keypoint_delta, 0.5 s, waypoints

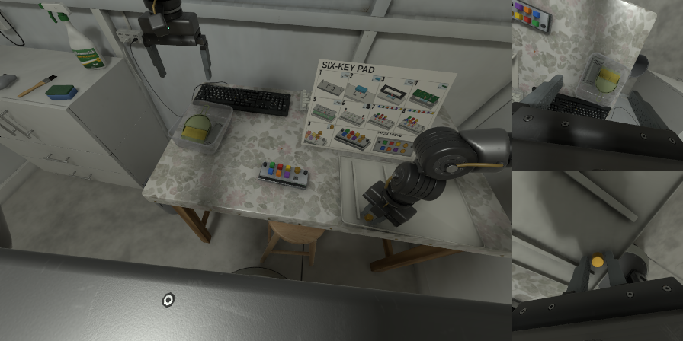R 351 579 221, 0 100 0, 55 0 -83, 27. L -181 276 487, 0 100 0, -100 0 10, 110. Base. Camera 601, 0 83 56, 100 0 0

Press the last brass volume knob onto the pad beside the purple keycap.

R500500500514500478485500523 L500500500 B500500500
